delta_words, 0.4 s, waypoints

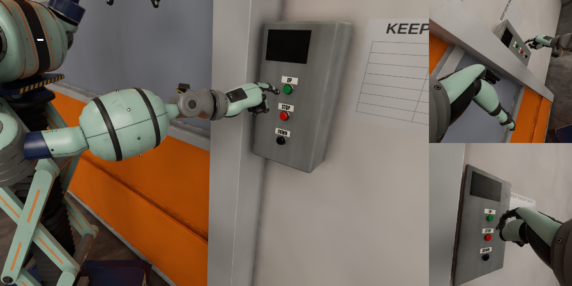R 117 180 651, 52 60 61, 76 -64 -1, 0, tips 33 78 95, 29 110 121, 6 40 64, -10 38 59. L -219 -72 796, -4 98 21, -99 -1 -16, 96, tips 15 12 123, 21 -106 124, 4 -106 125, -13 -107 122. Camera 1297, 1 39 92, 100 -3 0

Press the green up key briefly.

R right 22 up 2 away 41 tipaway 0t499501500i500500500m500500501r500499501 L right 0
